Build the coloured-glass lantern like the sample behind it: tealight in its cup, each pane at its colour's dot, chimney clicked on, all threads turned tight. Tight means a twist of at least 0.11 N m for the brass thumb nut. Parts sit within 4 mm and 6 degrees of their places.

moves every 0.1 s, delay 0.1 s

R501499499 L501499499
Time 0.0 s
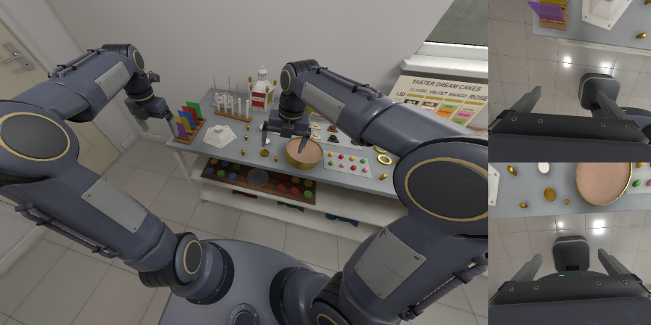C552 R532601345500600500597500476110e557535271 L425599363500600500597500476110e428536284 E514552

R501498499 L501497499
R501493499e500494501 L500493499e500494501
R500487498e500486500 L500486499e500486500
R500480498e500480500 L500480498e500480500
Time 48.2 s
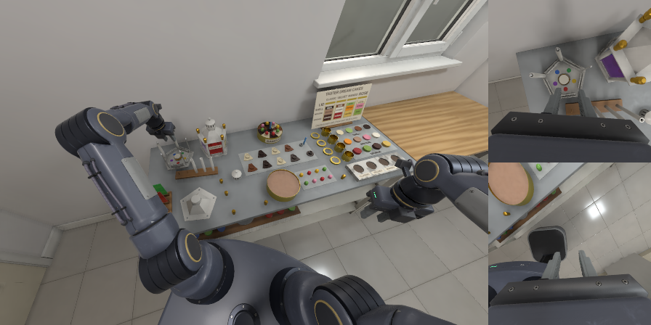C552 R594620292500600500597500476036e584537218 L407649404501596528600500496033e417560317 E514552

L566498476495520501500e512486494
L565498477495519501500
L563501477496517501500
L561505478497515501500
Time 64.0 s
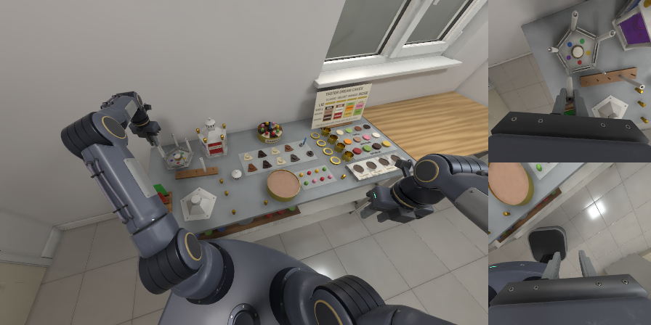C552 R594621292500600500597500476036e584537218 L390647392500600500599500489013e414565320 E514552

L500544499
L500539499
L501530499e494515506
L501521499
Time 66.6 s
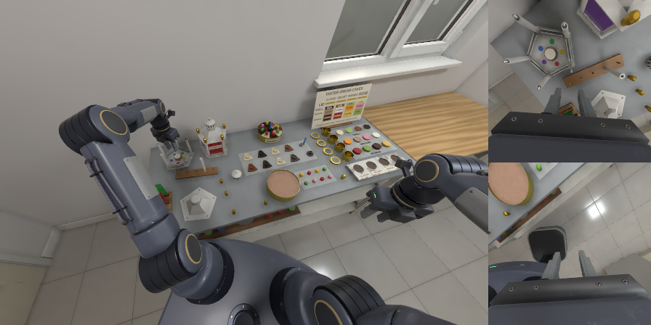C552 R594620292500600500597500476036e584537218 L414650389499600500592501461032e419559319 E514552

L565502491500523499500
L559507491499520499500
L544514493499515500500
L526519496500509500500e504507510
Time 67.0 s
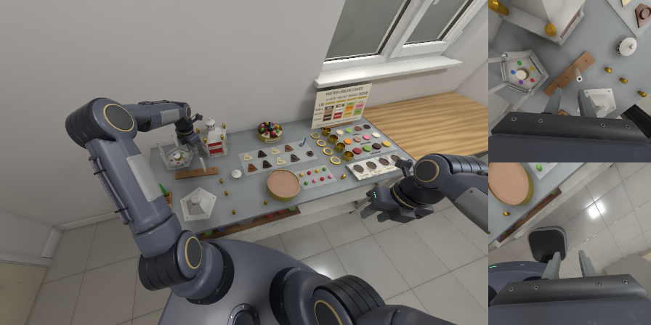C552 R594620292500600500597500476036e584537218 L440652386499600499576500434032e426555318 E514552

L510518498
L503513499500501499500
L500506499
hold
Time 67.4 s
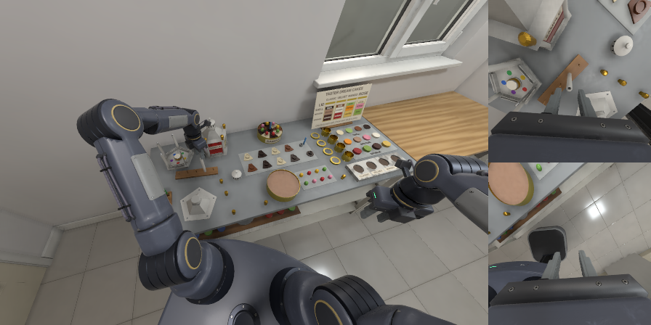C552 R594621292500600500597500476036e584537218 L444659385500600499572500431032e427558321 E514552

hold
L499499499
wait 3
L500505499501501500500
L499511499
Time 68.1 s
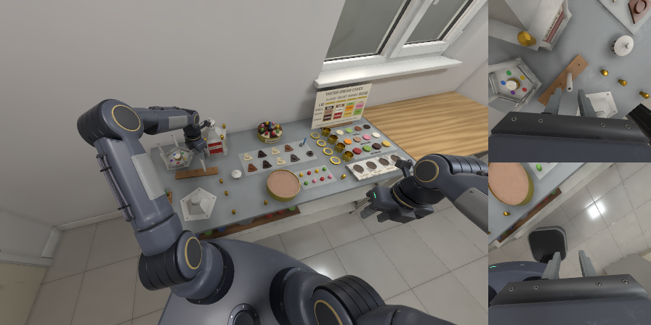C552 R594621292500600500597500476036e584537218 L444659385500600499572500431032e427558322 E514552

L499519499
L499523499500500500478
L500520499
L500514499
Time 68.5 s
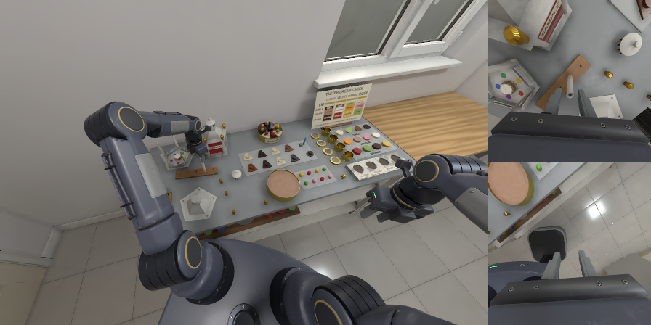C552 R594621292500600500597500476036e584537218 L443667385500600500571500430032e427561324 E514552

L500506500501500500500
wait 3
L500499499500500500497
L500499499500500500497
L500499499500500500497
L500499499500500500497
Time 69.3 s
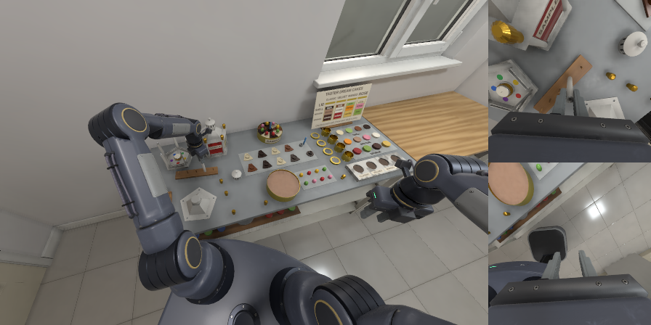C552 R594621292500600500597500476036e584537218 L444670385500600500571500430013e427563326 E514552

L500499499500500500497
L500499499500500500506
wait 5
L500493499
L500484499
L499469499
L496455501501498500500
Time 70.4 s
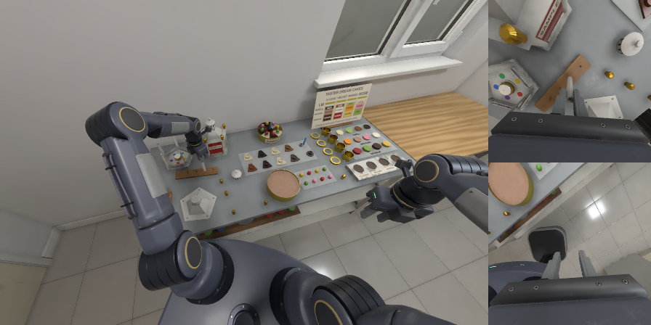C552 R594621292500600500597500476036e584537218 L444666385500600500571500430013e427561325 E514552

L485448505500493500500
L472446510500488500500
L460450515500485500500
L454455517500483500500
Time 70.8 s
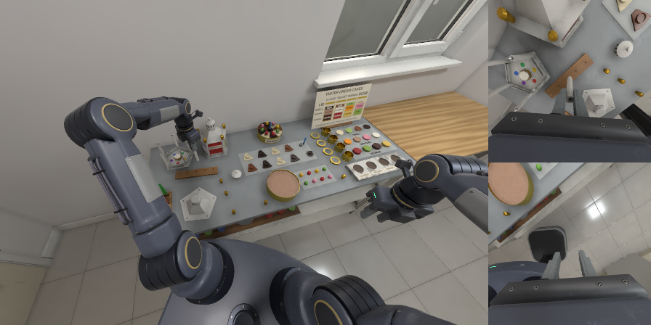C552 R594621292500600500597500476036e584537218 L436645388500600500579500439013e426555318 E514552

L454463517500484500500
L457472515500487500500
L467487512500491500500
L479503507500495501500
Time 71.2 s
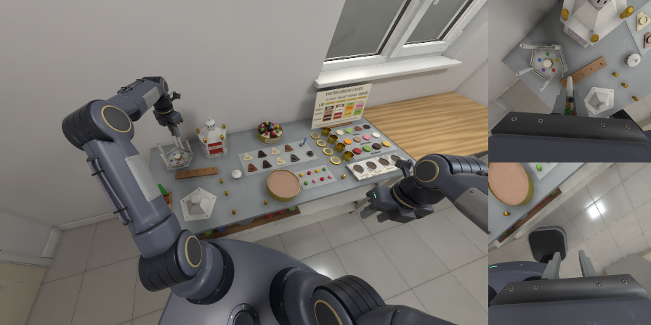C552 R594621292500600500597500476036e584537218 L418631395500600500590500456013e424556318 E514552

L491511503500498501500
L497510500
L500506499
hold
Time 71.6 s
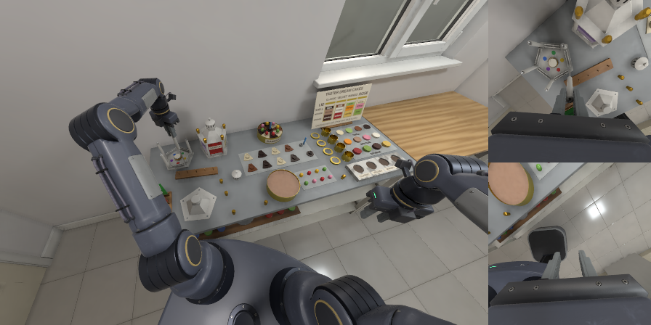C552 R594621292500600500597500476036e584537218 L414635397499600500591501459013e422559321 E514552

hold
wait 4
L500503499
L500507498
L499512498
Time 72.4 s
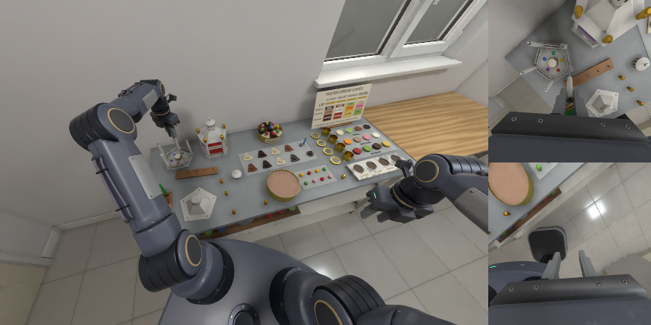C552 R594621292500600500597500476036e584537218 L414636397499600500591501459013e422560321 E514552

L499514499
L500519499
L501525499
L501535499
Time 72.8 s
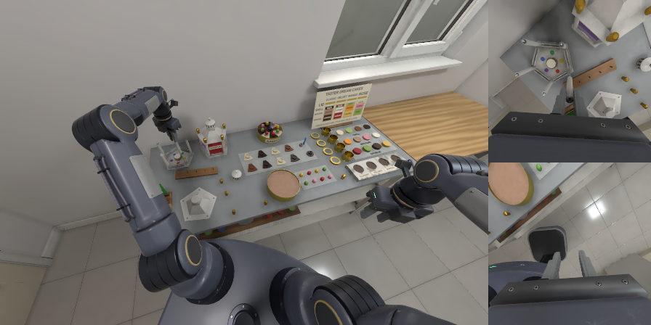C552 R594621292500600500597500476036e584537218 L414643397499600500591500459013e422561322 E514552

L500543499e493517510
L500545499
L500540499
L500529499
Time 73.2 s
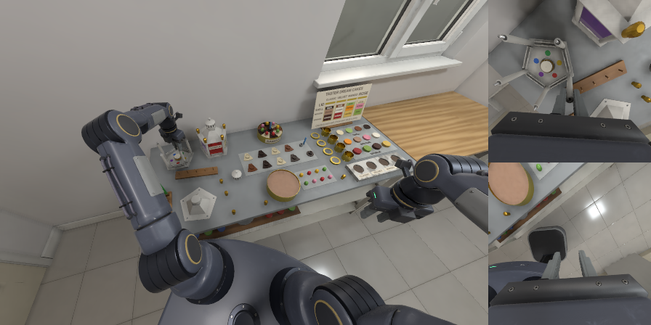C552 R594621292500600500597500476036e584537218 L414661397499600500591500459013e420567326 E514552

L500520499
L500513499
L501509499
L501505499
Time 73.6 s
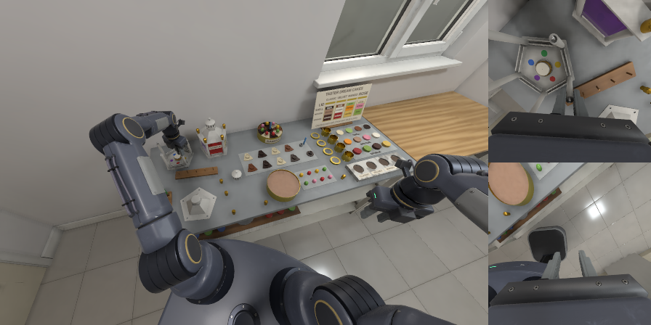C552 R594621292500600500597500476036e584537218 L414669397499600500591501459013e419572328 E514552

hold
hold
L500499499500500500519
hold
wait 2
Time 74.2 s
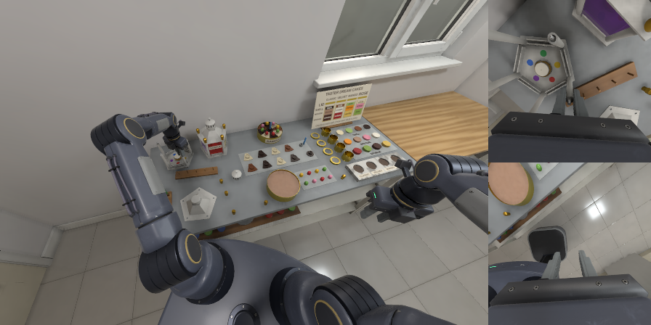C552 R594621292500600500597500476036e584537218 L414670397499600500591501459013e419573329 E514552

hold
hold
L501497500
L501492500
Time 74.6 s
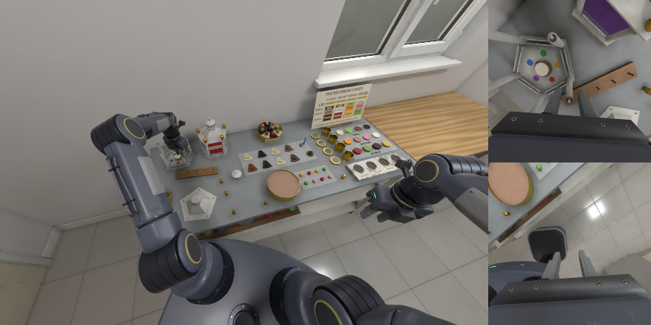C552 R594621292500600500597500476036e584537218 L414670397499600500591501459032e419573329 E514552

L500484499500500500492
L500471498
L499461496500501500500
L495459484500506500500
